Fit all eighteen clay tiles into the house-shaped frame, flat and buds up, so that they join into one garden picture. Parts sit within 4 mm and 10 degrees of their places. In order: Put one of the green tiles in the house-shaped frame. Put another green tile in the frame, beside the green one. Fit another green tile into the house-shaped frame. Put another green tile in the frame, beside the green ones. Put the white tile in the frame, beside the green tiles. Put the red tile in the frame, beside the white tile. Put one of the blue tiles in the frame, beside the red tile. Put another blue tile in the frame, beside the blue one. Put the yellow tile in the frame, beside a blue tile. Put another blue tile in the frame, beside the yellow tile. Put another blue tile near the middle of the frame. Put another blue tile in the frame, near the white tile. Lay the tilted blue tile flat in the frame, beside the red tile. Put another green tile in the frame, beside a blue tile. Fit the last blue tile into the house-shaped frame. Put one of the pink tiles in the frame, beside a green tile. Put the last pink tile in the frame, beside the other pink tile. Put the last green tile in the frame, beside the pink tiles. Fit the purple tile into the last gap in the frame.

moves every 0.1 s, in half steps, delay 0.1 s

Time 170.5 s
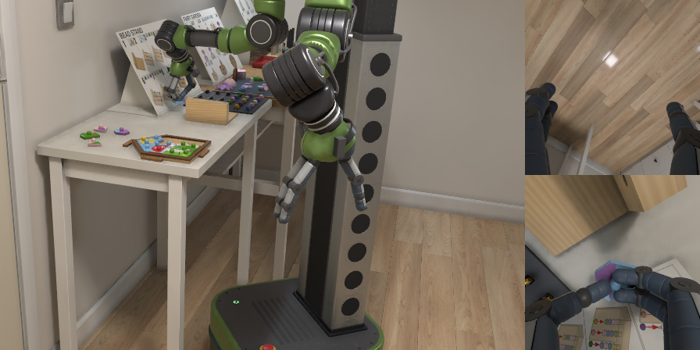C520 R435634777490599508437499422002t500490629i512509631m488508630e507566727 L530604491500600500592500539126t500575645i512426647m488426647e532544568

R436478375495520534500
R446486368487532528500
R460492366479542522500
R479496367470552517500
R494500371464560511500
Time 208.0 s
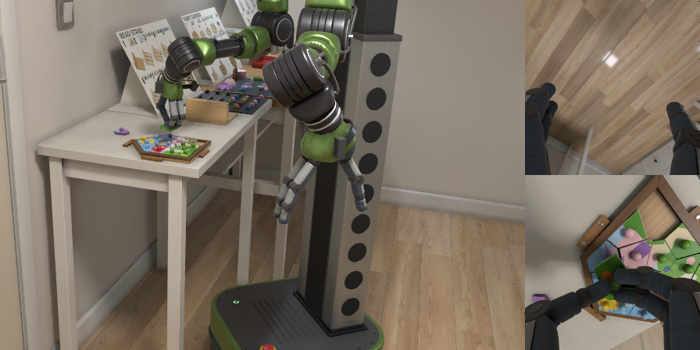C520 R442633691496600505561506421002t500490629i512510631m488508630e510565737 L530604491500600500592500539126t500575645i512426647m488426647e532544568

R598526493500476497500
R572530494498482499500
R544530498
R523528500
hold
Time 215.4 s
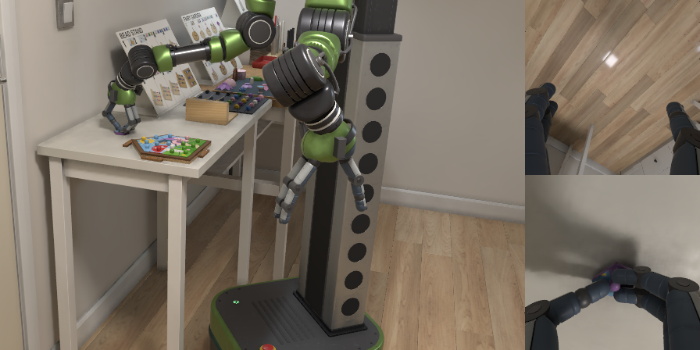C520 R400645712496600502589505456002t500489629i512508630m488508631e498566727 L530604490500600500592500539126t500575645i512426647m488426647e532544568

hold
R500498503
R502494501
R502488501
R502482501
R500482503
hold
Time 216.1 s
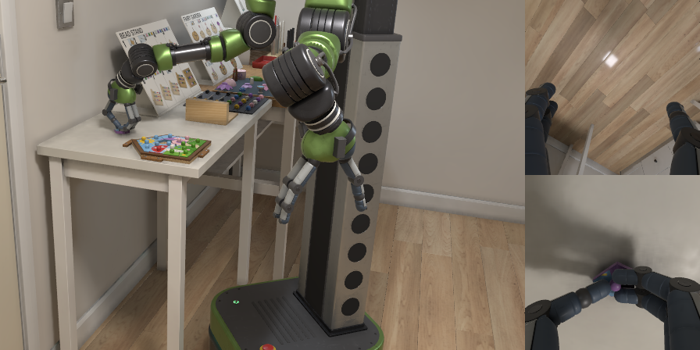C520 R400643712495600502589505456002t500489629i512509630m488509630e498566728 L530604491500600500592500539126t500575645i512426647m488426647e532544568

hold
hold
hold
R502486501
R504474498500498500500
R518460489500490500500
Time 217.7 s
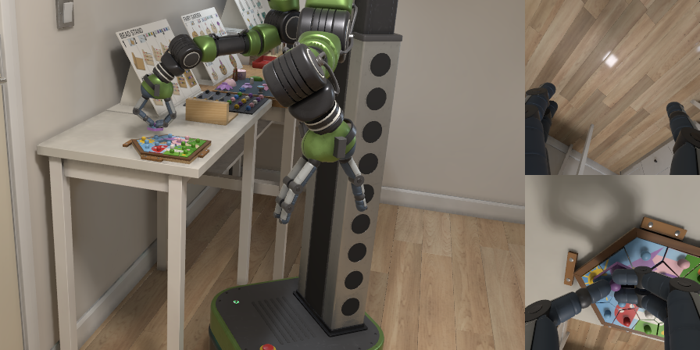C520 R431634689494600500599506516002t500490629i512509630m488509630e520563742 L530604491500600500592500539126t500575645i512426647m488426647e532544568

R521532488
R507520498
R502510501497498500500
hold
hold
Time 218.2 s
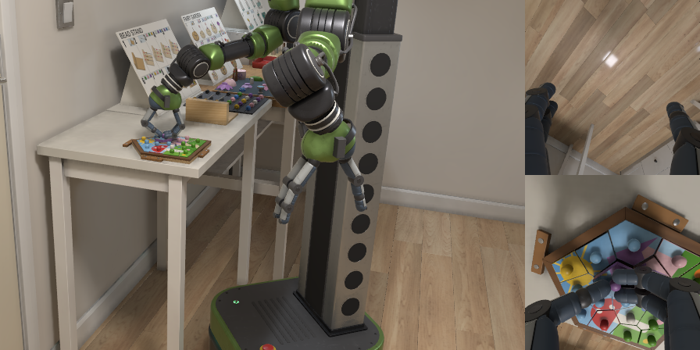C520 R436640685494600499596506526002t500490629i512509630m488509630e520563744 L530604490500600500592500539126t500575645i512426647m488426647e532544568

hold
hold
R502500501500500497500
R502502501
R500504503500500497500
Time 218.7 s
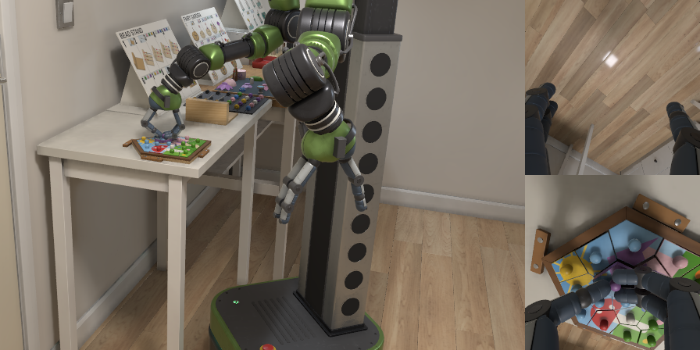C520 R436640685495600498596506526002t500490629i512509630m488509630e520563744 L530604491500600500592500539126t500575645i512426647m488426647e532544568

R502504504
R500506503
R502506501
R502508501
R502508501
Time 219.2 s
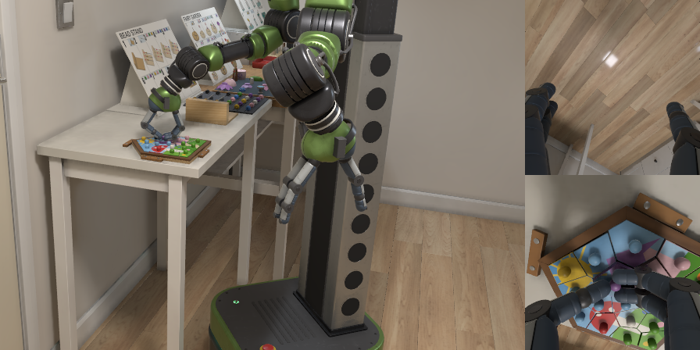C520 R436642685496600498596505526002t500490629i512509630m488509630e520563743 L530604491500600500592500539126t500575645i512426647m488426647e532544568

R500506503
R500504503
R500502503
hold
hold
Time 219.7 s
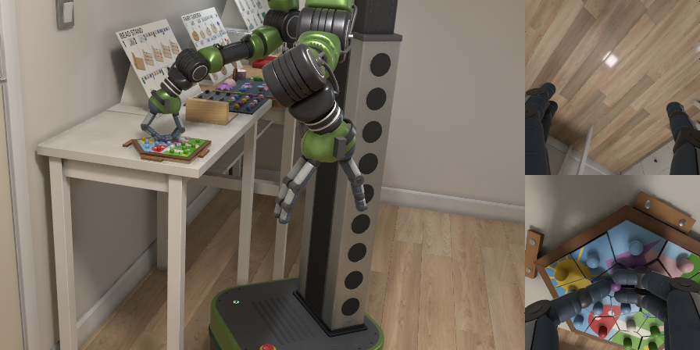C520 R436643685496600498596505526002t500490629i512509630m488509630e520563743 L530604491500600500592500539126t500575645i512426647m488426647e532544568

hold
Rt500501500
Rt500499500i500499500m500499500
Rt500498500i500502500m500502500
Rt500497500i500503500m500503500
Ri500503500m500503500
Rt500499500
R500498503
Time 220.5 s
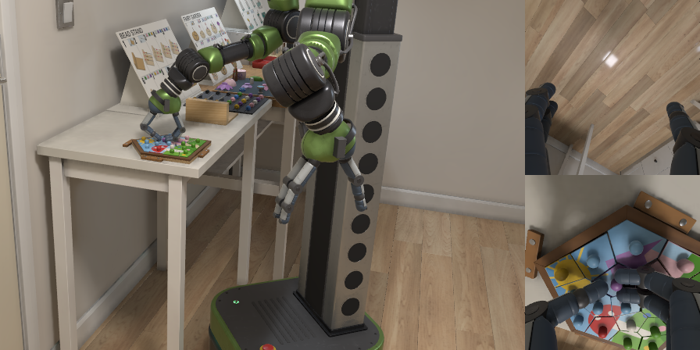C520 R436643685496600498596505526008t500487629i512511630m488511631e520563743 L530604491500600500592500539126t500575645i512426647m488426647e532544568

R500494503
R500486503
R502476501i500501500m500501500
R502466501
R503460502i500501500
R500464503t500499500
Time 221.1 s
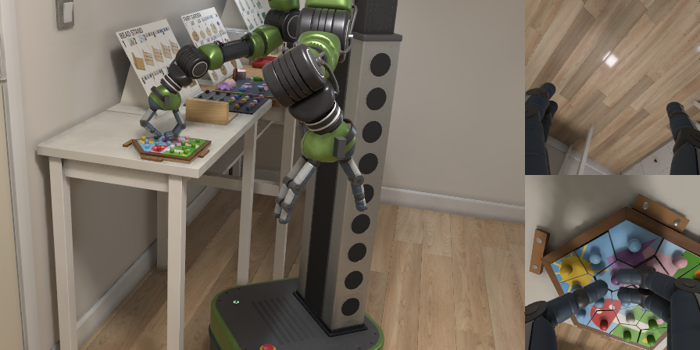C520 R436639685496600498596505526008t500487629i512512631m488512631e520563743 L530604491500600500592500539126t500575645i512426647m488426647e532544568

R500476503
hold
hold
hold
R501486498t500496500i500505500m500505500
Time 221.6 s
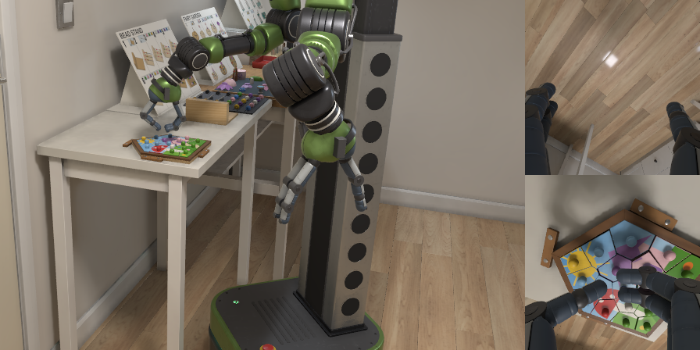C520 R436635685496600498596505526010t500486629i512513631m488513631e521563744 L530604491500600500592500539126t500575645i512426647m488426647e532544568

R502470494501500498500t500487500i500513500m500513500
R501438478t500480503i500521503m500521503
R503414460502500497500t500475514i500525514m500526514
R506396432501500496500t500473516i500522514m500523514
R507396413502500494500t500475511i500527510m500527510
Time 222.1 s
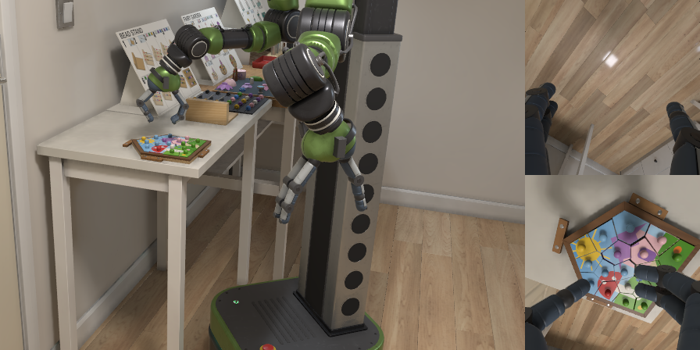C520 R436624680497600499596504526058t500462638i512537640m488537640e520563744 L530604491500600500592500539126t500575645i512426647m488426647e532544568

R508414406t500476504i500523504m500523504
R506438412501500496500t500479501i500523502m500522502
R506464432501500496500t500486501m500514501
R505480454t500491500i500510500m500510500
R502490477t500495500i500506500m500506500
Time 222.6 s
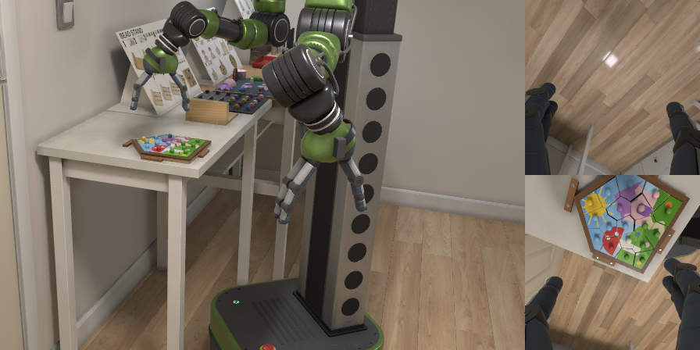C520 R437609662500600500597500526123t500429646i512569647m488570647e508565736 L530604490500600500592500539126t500575645i512426647m488426647e532544568

R502496491
Ri500501500m500501500
hold
hold
hold
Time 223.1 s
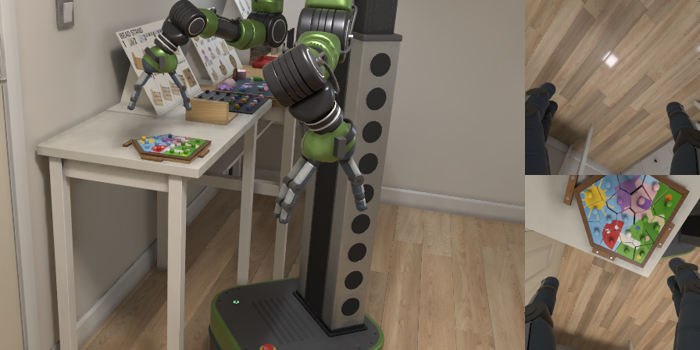C520 R437609660500600500597500526126t500425646i512574647m488574647e506566733 L530604491500600500592500539126t500575645i512426647m488426647e532544568

hold
hold
hold
hold
hold
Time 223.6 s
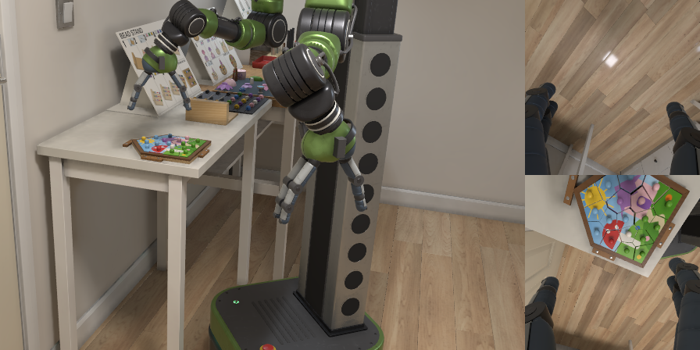C520 R437609660500600500597500526126t500425646i512574647m488574647e506566733 L530604490500600500592500539126t500575645i512426647m488426647e532544568

done
